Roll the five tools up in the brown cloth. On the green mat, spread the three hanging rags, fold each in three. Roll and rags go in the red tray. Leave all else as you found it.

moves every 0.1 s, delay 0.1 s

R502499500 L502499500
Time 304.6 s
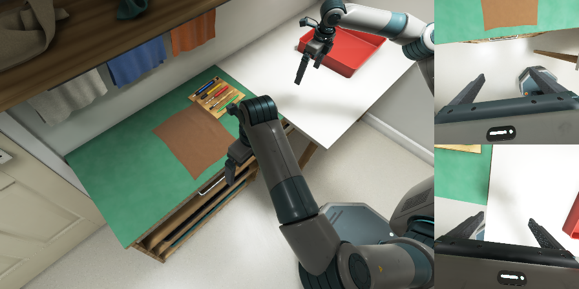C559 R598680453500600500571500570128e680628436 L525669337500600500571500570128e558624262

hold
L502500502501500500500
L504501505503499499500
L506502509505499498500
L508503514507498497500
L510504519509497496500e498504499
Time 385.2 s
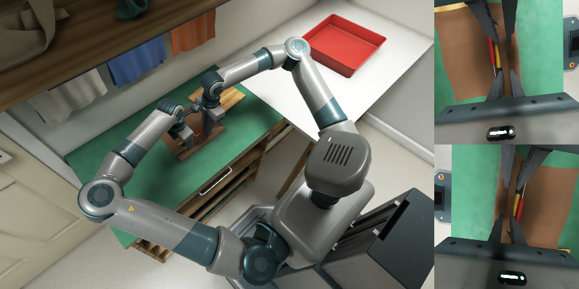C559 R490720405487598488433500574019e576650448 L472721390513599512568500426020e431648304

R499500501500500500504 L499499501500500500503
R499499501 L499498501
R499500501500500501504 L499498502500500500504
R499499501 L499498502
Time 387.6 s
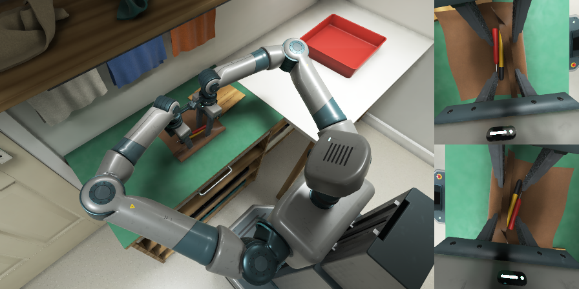C559 R487720408487598488433500574049e575651448 L469720393513598512568500426050e431649305

R497499504 L497499503
R497499504 L497499504
R497499503 L498498504e502498504
R497499503 L498499503
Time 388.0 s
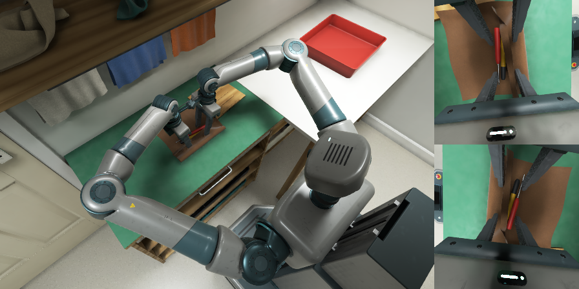C559 R486720410487598488433500574049e574651447 L468721394513598512568500426050e431650306

R497499503 L497499503
R497499504 L497499503
R497499504 L497499504
R497499504e496499498 L497499504
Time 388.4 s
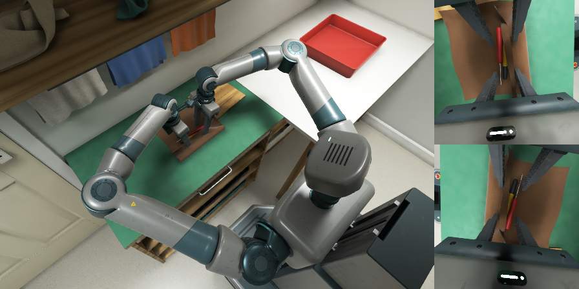C559 R485720411487598488433500574049e574652447 L467721395513598512568500426050e432649307

R498499503 L498499503
L499499502
hold
R500499500
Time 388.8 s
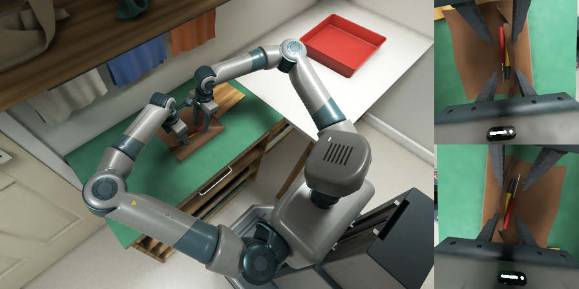C559 R484720412487598488433500574049e573651447 L466721397513598512568500426050e432649308

hold
hold
hold
hold
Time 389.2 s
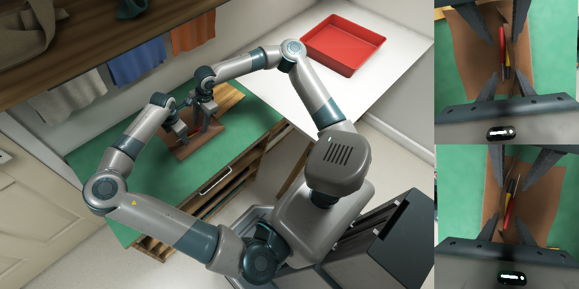C559 R483720412487598488433500574049e573651447 L466721397513598512568500426050e432649308

hold
R500499501 L500499501
R499499502 L498499502
R498499503 L497499503
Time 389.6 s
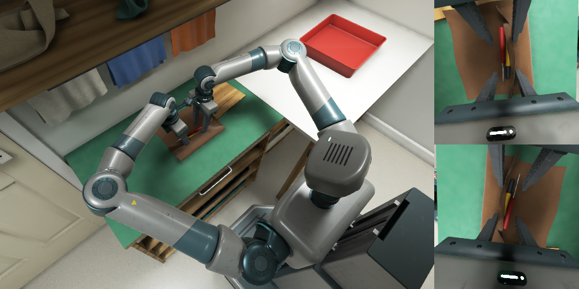C559 R483720412487598488433500574049e573651447 L466720397513598512568500426050e432649308

R497499503 L497499503
R497499503 L498499503
R497499503 L498499503
R498499503 L498499503
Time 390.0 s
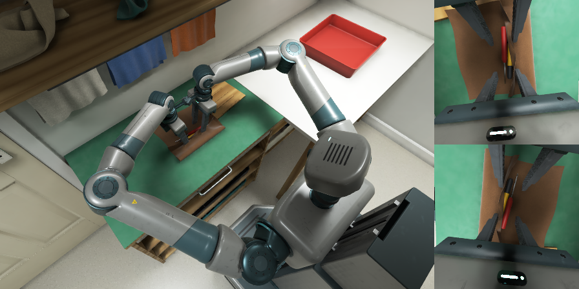C559 R482720414487598488433500574049e572651447 L464720398513598512568500426050e432650309

R498498503 L497498503
R497498503 L497498503
R497497503 L497498504
R497498504 L497498504
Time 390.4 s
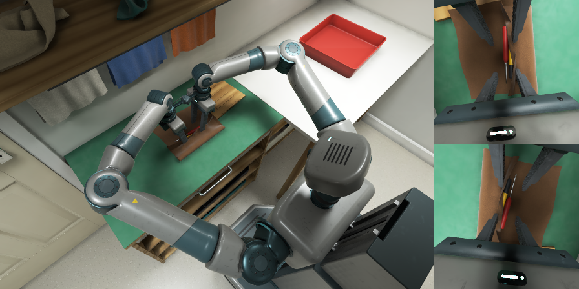C559 R481720415487598488433500574049e572652446 L463720400513598512567500426050e432650309

R497498504 L497498504
R497499504 L497498504
R497499504 L497499504
R497499505 L497499504
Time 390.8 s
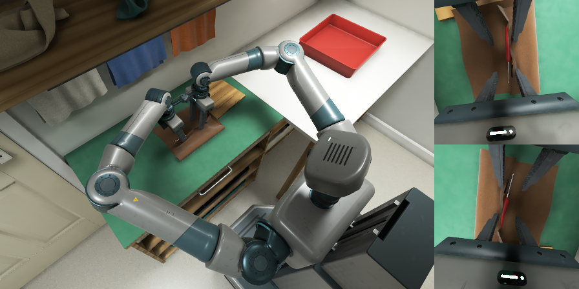C559 R480720416487598488433500574049e571652446 L462720401513598512568500426050e433650311

R497499505 L497499504
R496499504 L497499504
R496499504 L497499504
R496498504 L496499504
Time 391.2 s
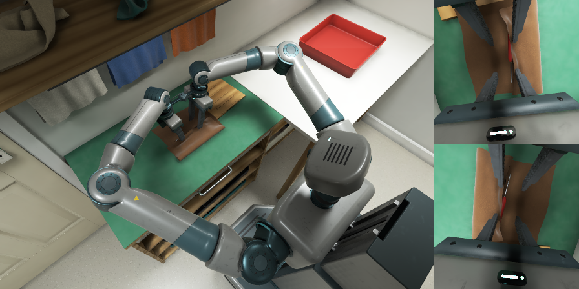C559 R478720418487598488433500574049e570653446 L460720403513598512568500426050e433651312

R497499504 L496499504
R498499503
hold
hold
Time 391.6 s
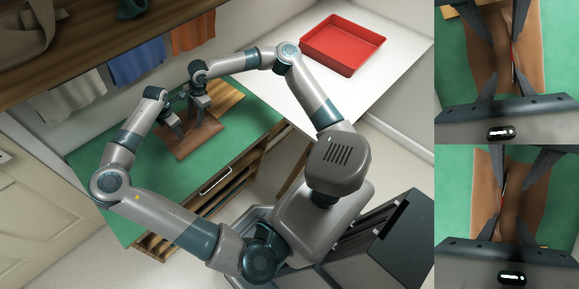C559 R477720419487598488433500574049e569653445 L459720404513598511567500426050e433651313

L501498500
hold
hold
hold
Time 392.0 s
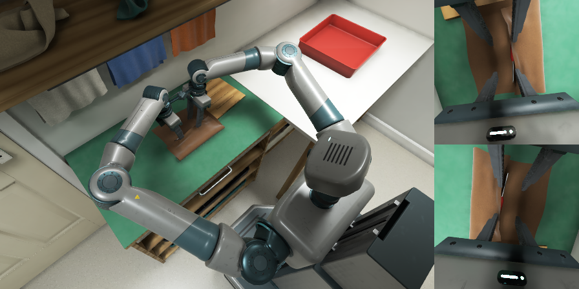C559 R477720420487598488433500574049e569653445 L459720404513598512568500426050e433651313

R500498501503500503497 L499499501503500503496
R499497502506500505489 L498498503506500506488
R498496504510500509500e509489501 L497496504510500509500e499491490
R496495505513500511492 L497494506513500512493
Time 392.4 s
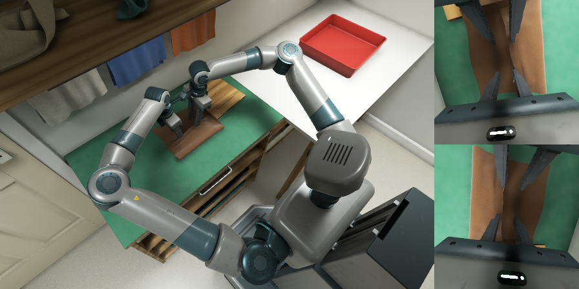C559 R476720420483598492433495574038e570653446 L458720405509598516567506426038e433651312

R496494505515500513500 L496494507515500513500
R496495505515500514495 L496494507515501514495
R496496503514500513500 L497497506514501513500
R498499502511500511500 L499499504512500511500
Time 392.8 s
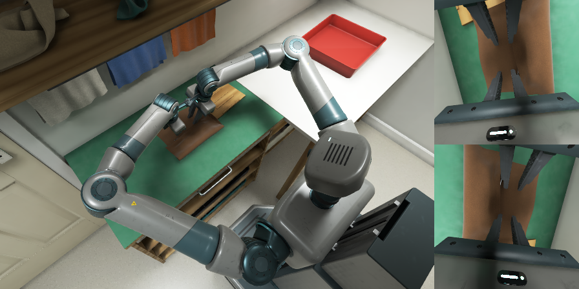C559 R475718422469595509436472571025e574647446 L457718407494595532565528429026e433647306

R500502499508500508500 L501503502509500507500
R502506498505500505500 L502505499506500504500
R503507497504500503500 L503507497503500503500
R504507496 L504506496502500502500
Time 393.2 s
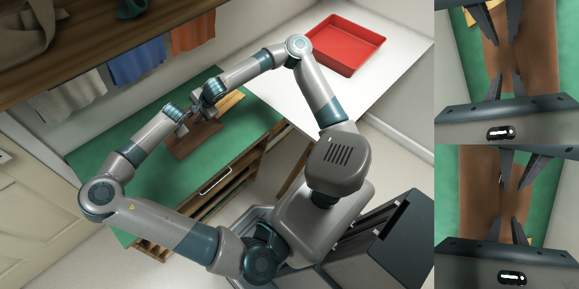C559 R474719422460590518439459568025e577646447 L457719408486590541561541432026e432647303

R504504496 L505504495
R504502496500500501500 L505502494
R504500497 L505500494
R504499497 L506500494
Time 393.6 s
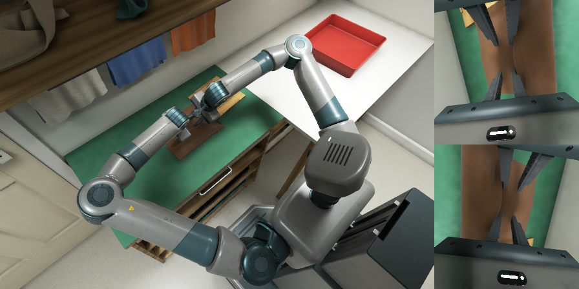C559 R475721421459589519439458567025e577647447 L458721406485589543561543433026e431647303

R504499497 L506499495e501497500
R503499496 L506499495
R503499496 L506499494
R503499496 L505499494
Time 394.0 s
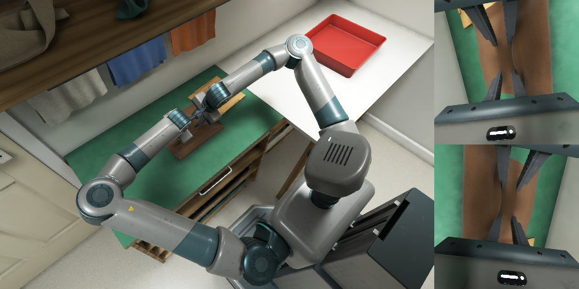C559 R476721420459589519439457567025e578647447 L460721405485589543561543433026e431646302

R503499497 L504499495
R503499498 L504499496
hold
hold
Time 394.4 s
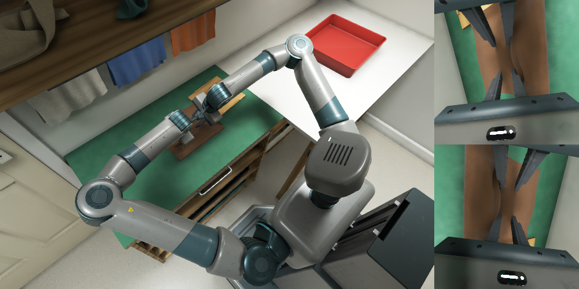C559 R477721419459589519439457567025e578646447 L461721403485589543561542433026e431646301

hold
hold
hold
hold
